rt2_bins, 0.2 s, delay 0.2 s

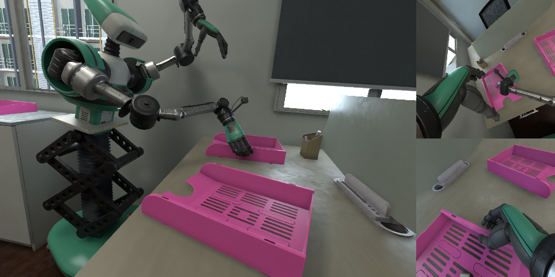R 716 -21 53, 57 26 -78, 16 -97 -20, 22, tips 15 27 124, 22 65 125, 4 64 125, -12 65 122, -27 65 109. L 512 32 428, 0 0 -100, -100 0 0, 96, tips 15 12 123, 21 -106 124, 4 -106 125, -13 -107 122, -28 -104 102. Camera 671 -852 287, -15 96 -24, 98 17 7

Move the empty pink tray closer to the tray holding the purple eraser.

0 128 128 148 128 128 128 118 128 124 128 129 133 128 128 132 128 128 132 128 128 130 128 128 128 128 128 128 128 0 128 128 128 128 128 128 128 128 128 128 128 128 128 128 128
